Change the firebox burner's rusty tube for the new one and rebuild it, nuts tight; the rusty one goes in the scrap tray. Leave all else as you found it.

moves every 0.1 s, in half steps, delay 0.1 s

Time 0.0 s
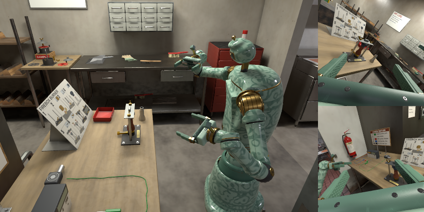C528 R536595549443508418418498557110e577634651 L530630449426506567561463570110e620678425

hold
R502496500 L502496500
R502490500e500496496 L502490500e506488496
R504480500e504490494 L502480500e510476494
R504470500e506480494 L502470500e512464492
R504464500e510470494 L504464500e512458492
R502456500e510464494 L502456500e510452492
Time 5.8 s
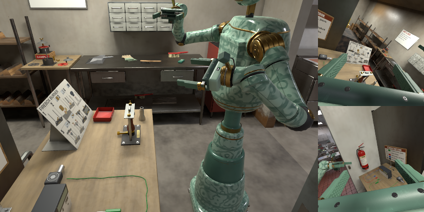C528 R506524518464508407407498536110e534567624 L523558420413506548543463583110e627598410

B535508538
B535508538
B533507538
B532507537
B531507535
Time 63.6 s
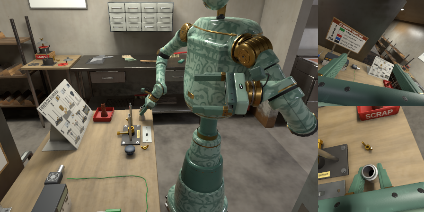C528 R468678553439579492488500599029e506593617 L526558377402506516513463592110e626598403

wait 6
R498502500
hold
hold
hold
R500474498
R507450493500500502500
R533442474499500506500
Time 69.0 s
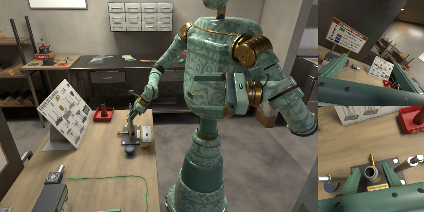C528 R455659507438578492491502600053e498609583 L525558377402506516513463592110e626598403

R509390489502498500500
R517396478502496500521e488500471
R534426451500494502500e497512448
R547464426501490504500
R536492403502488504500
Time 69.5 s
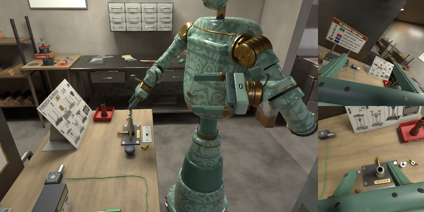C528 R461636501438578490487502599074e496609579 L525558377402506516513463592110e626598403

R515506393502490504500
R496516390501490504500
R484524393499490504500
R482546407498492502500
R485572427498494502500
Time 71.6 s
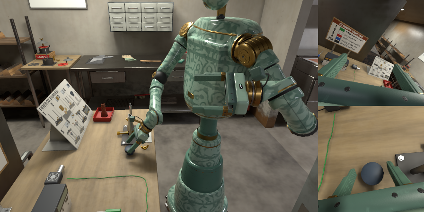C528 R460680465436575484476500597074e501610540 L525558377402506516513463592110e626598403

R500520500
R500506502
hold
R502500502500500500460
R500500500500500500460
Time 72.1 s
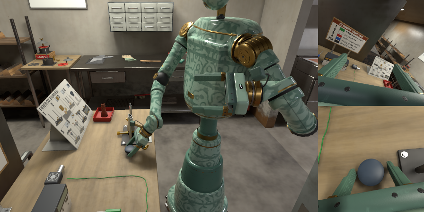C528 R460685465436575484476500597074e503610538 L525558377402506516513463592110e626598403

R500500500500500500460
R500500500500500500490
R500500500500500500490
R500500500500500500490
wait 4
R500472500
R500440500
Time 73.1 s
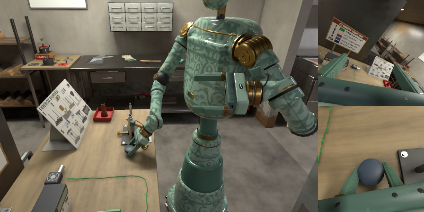C528 R460685465436575484476500597055e503610538 L525558377402506516513463592110e626598403

R498410500e466490537
R499394504e466488535
R497384508
R496384515500502502500
R495386525501504504500
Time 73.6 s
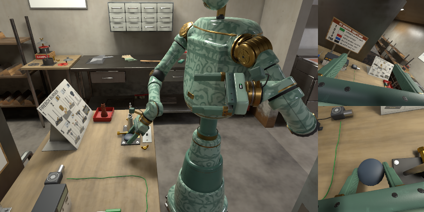C528 R461664466436576484476500597055e496608547 L525558377402506516513463592110e626598402

R497390537499504506500
R495400555499506508500
R493412573499510510500
R489436592500512512500
R489462606498512514500
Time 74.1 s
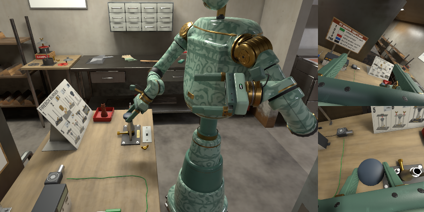C528 R460638478432572486480500598055e494609558 L525558377402506516513463592110e626598403

R490482614498512514500
R492500612498512514500
R493532588498510512500
R495560559499508508500
R498566531
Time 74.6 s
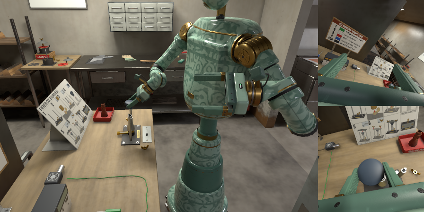C528 R457636504424564491489501599055e496608581 L525558377402506516513463592110e626598403

R499552510
R502528502
R502508500
hold
hold
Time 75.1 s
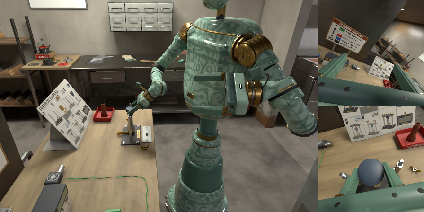C528 R457647508423563493491501600055e497609585 L525558377402506516513463592110e626598402

hold
hold
hold
R502496502
Re494494503
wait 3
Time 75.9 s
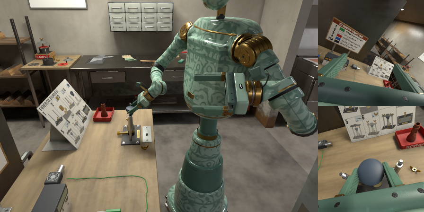C528 R457647508423563492491501600055e497608585 L525558377402506516513463592110e626598403

R500508500
R500516500
R502516500
R502512500498498500500
R498506500
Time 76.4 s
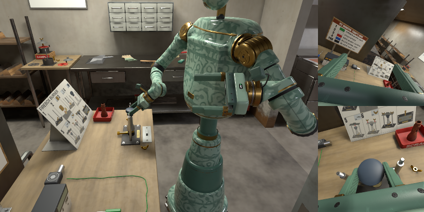C528 R457650508423563493491501600055e497608584 L525558377402506516513463592110e626598403

R494502499500500500500
R494500499501500492500
R496500499502500482500
R496500501501500478500
R500502500501500478500
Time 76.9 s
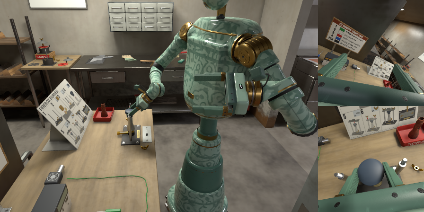C528 R456651507427568492491501600055e495607584 L525558377402506516513463592110e626598403

R500500502500500486500
hold
hold
R502498500
hold
hold
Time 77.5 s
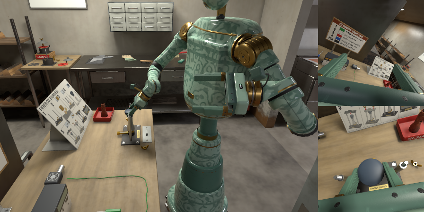C528 R456652508434575493491502600055e494606584 L525558377402506516513463592110e626598403

hold
hold
R500500500
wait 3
R502506502
R504514501
R502512502
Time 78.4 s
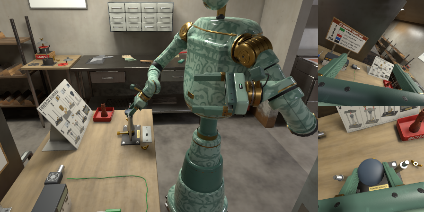C528 R456653507434575493491502600055e494606584 L525558377402506516513463592110e626598403

R502508500500500500518
hold
hold
hold
hold
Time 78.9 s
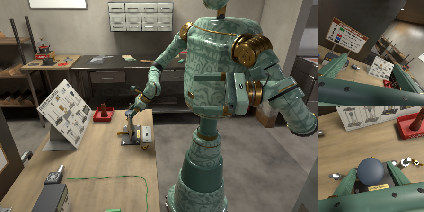C528 R456655507434575493491502600073e495606584 L525558377402506516513463592110e626598403

hold
R500476502
R502458502
R520468501502500498500
R543498505
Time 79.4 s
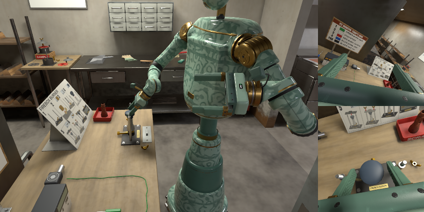C528 R457649508434575492491502600073e494606585 L525558377402506516513463592110e626598403

R559532507501500496500
R567558508501500496491
R571572507501500496500
R569572505501500496500
R557574507
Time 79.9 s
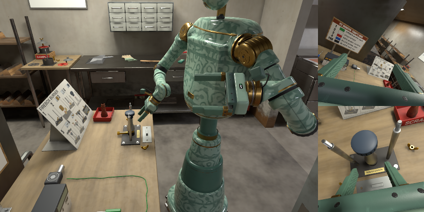C528 R473661509437578494491501600064e501611585 L525558377402506516513463592110e626598403

R543574505502500498500
R525562503
R508544501500500498500e499502490
R500524502
hold
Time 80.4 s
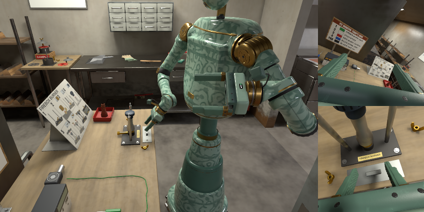C528 R480677510438578495491500600064e506615583 L525558377402506516513463592110e626598403

hold
hold
R500524500
R500546500
R500550500
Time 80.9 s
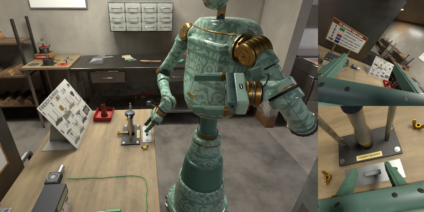C528 R480681510439579494491500600064e506615583 L526558377402506516513463592110e626598403

R502538500
R502520500
R500506502
hold
R500500502500500500460
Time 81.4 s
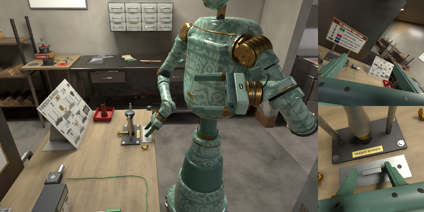C528 R480687510439579494491500600064e507616580 L526558377402506516513463592110e626598403

R500500500500500500460
R500500500500500500460
R500500500500500500490
R500500500500500500490
R500500500500500500490
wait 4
R500472500
R500440500
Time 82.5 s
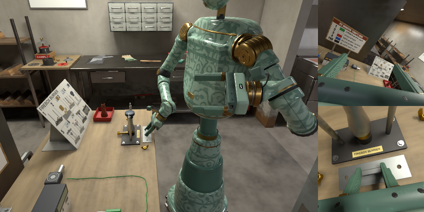C528 R480687510439579494491500600044e507616580 L525558377402506516513463592110e626598403

R498410498
R498394498
R494384499e492490515
R490382497e491492507
R481382496
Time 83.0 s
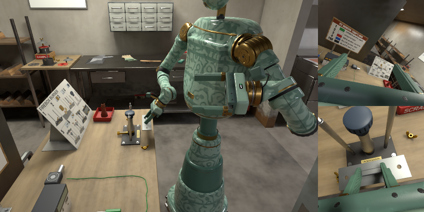C528 R480662510439579494491500600044e506614585 L525558377402506516513463592110e626598403

R473384495
R457392493
R441406493498500502500
R418432492
R408464491
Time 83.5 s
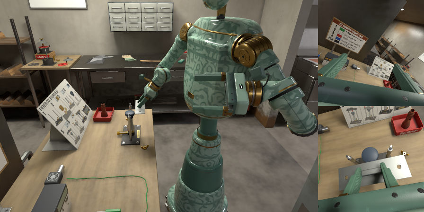C528 R469636509439579494490501600044e502612583 L526558377402506516513463592110e626598403

R429498493498500500500
R461516497
R488514500
hold
hold
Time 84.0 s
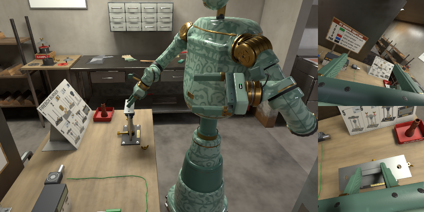C528 R456637508439579493490501600044e495607583 L525558377402506516513463592110e626598403

hold
R500508502
R500514502
R502516500
R502512500
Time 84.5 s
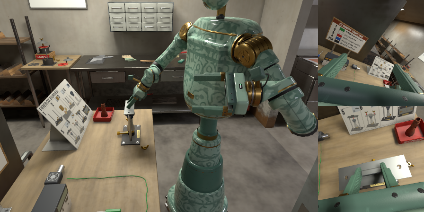C528 R456639508439579493490501600044e495607583 L525558377402506516513463592110e626598403

R502508500
hold
hold
hold
R500508500
R500520500
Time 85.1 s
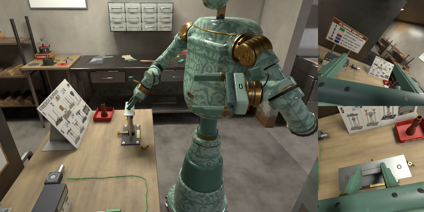C528 R456641508439579493490501600044e495607584 L525558377402506516513463592110e626598403

R502518502500500502500
R502510500500500502520
hold
hold
hold
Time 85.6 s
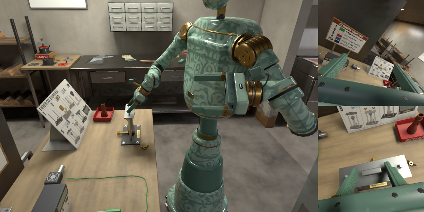C528 R456644507438578493491501600064e496607584 L525558377402506516513463592110e626598403

R500500502
hold
hold
hold
R500472500
R503450506500500498500
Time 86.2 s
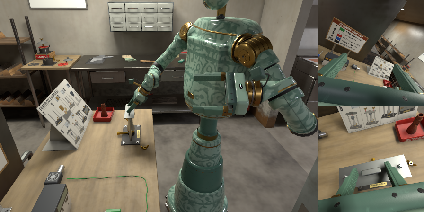C528 R456644508438578493491501600064e496607584 L525558377402506516513463592110e626598403

R520462530505492489500
R538496558512486482474
R548526579517480478500
R551544586517478474500
R545554585517476472500
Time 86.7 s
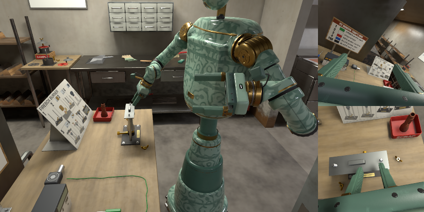C528 R464641520449586494479495598038e496604593 L525558377402506516513463592110e626598403

R532554581517474472500
R511552573515474472500
R492552566513474472500
R471552556511474472500
R454550548509474473500
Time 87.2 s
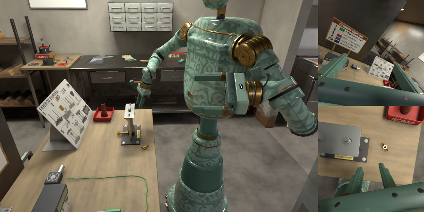C528 R468655539472596497455490589038e498592610 L526558377402506516513463592110e626598403

R437548542509474473500
R428548537507474473500
R430556533505476475500
R441562528503478479500
R466560518500486488500
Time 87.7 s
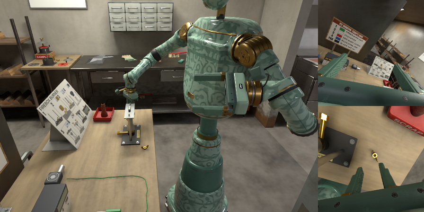C528 R451670549496600500435498576038e493591606 L525558377402506516513463592110e626598403

R489550507
R500530502
hold
hold
hold
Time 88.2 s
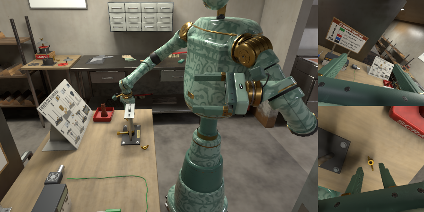C528 R448678550500600500432500573038e492595601 L526558377402506516513463592110e626598403

R500526500
R502552500
R504556499
R502542500502500500500
R500524500
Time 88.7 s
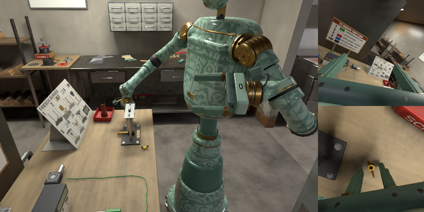C528 R448687550500600500432500573038e493599597 L525558377402506516513463592110e626598403

hold
hold
R502500500500500500462
hold
R500500500
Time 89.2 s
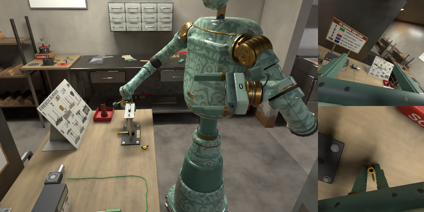C528 R448690550500600500432500573017e494600595 L525558377402506516513463592110e626598403

hold
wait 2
R500472500
R500442500
R500416498
R503402494500502500500
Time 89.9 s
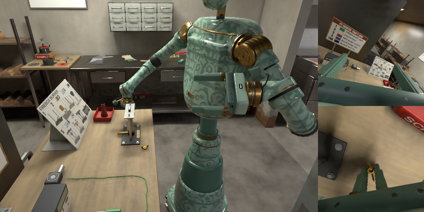C528 R448684550500600500432500573017e493598598 L525558377402506516513463592110e626598403

R504394487500504500500
R505390479500508498500
R510394468500512498500
R515398458500514498500
R519410443500520498500
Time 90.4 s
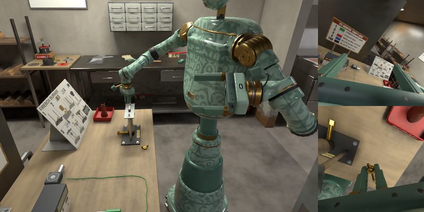C528 R450658545499600500436500577017e489587605 L525558377402506516513463592110e626598403

R522420433500524498500
R527428424500526498500
R525438426502526500500
R519466445502520500500
R512494466500512500500
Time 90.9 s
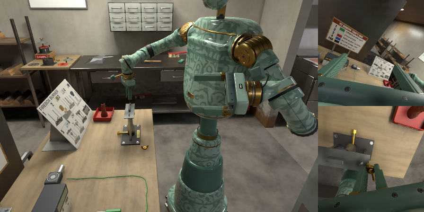C528 R455638529500600500453500588017e481583597 L525558377402506516513463592110e626598403

R506510487
R502510498
hold
hold
hold
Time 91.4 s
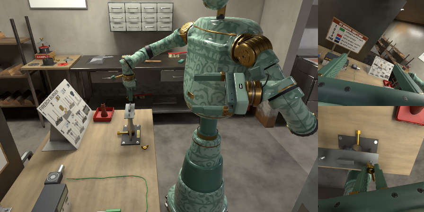C528 R457638524500600500458500591017e480584593 L525558377402506516513463592110e626598403

R500500500
R500502500
R502512500
R504522499
R504524499
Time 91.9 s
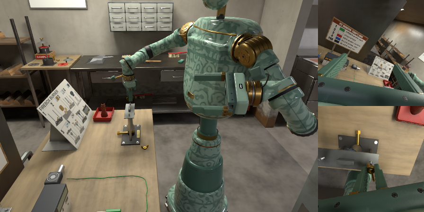C528 R457639524500600500458500591017e480584593 L525558377402506516513463592110e626598403

R500518500
R498510500
R496504499
R496506499
R498508500
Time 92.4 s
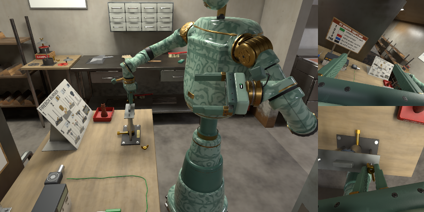C528 R457642524500600500458500591017e481586593 L526558377402506516513463592110e626598403

R500510500
hold
R502502502
R502500502
hold
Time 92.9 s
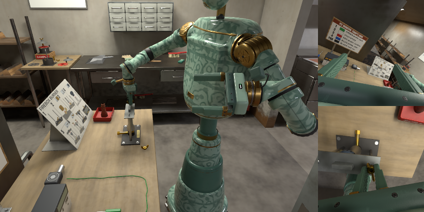C528 R457644524500600500458500591017e482587593 L525558377402506516513463592110e626598403

hold
R500504500
R500508500500504500500
R502508500500526500500
R502504500500548500500
R502504500500560500500
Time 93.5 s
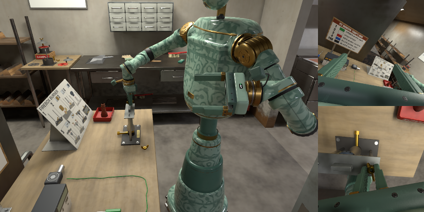C528 R457645524500600500464500593017e482587593 L526558377402506516513463592110e626598403

R502504500500558500500
R502504500500538500500
hold
hold
hold
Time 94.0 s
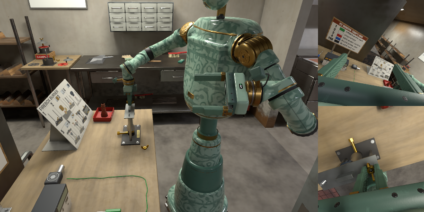C528 R457645524500600500500500600017e481586593 L525558377402506516513463592110e626598403

R502504500500500500513
hold
R500502500
hold
R500484500
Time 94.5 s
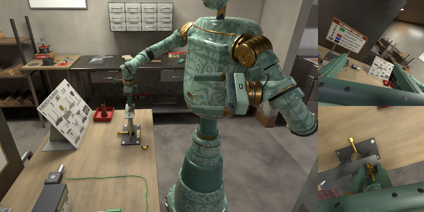C528 R457645524500600500500500600030e481587593 L525558377402506516513463592110e626598403

R500454500
R509448511500494500470
R526470531500484500500
R531500538500482498500
R519522524
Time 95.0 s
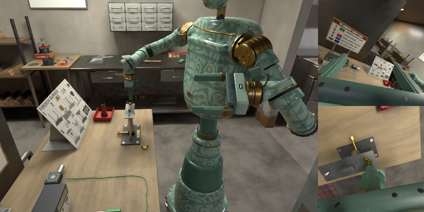C528 R459638527499600500495500600000e481582596 L525558377402506516513463592110e626598403

R508526497e509522495
R508518471
R509508457
R504502449
R490500455
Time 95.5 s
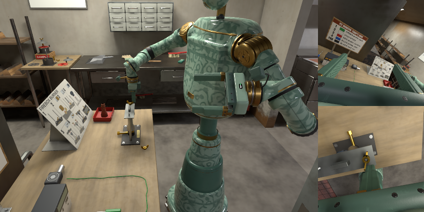C528 R462642525500600500491500600000e482586595 L525558377402506516513463592110e626598403

R470500470
R456500485
R449500496
R455498512
R470498532
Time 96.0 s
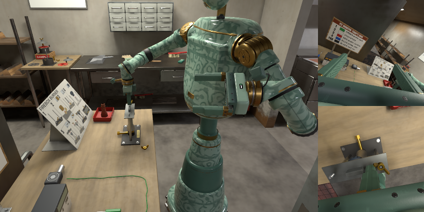C528 R455642518501600500491500600000e479587587 L526558377402506516513463592110e626598403

R486500546500500502500
R499500553
R512500547
R530500532
R544500515
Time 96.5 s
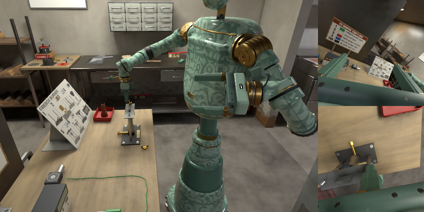C528 R452642528500600500491500600000e481585595 L525558377402506516513463592110e626598403

R553500501
R547502488
R532500470
R515500456
R504500449
